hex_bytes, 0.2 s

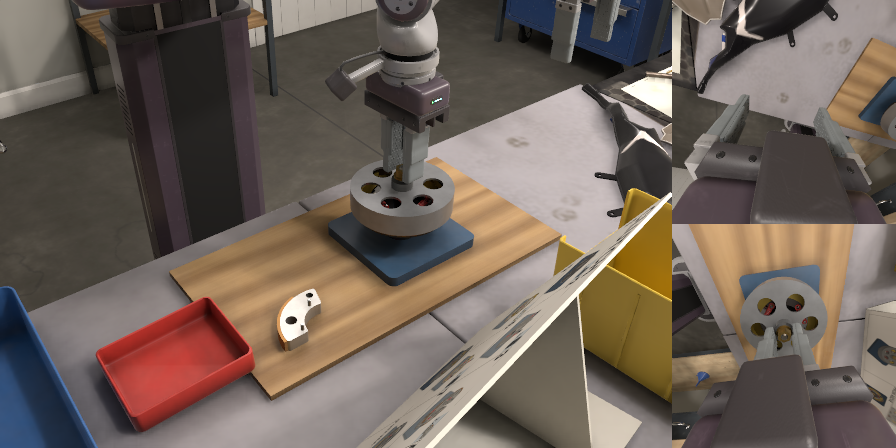R 76 473 746, 0 100 -1, 63 -1 -78, 25. L 346 404 961, 1 100 0, -73 1 -68, 94. Base. Camera 596, -1 60 80, 100 2 0

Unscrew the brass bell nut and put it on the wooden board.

8017FF8058067FAD31BBD800800800800800800000800800800
